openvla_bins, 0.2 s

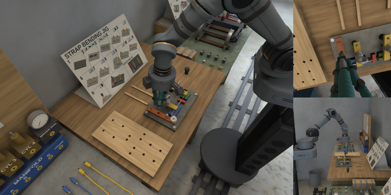R 53 29 810, -1 63 77, 7 -77 63, 18. Base. Camera 741, -2 -63 -77

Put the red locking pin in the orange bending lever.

129 136 137 128 128 128 19 128 128 128
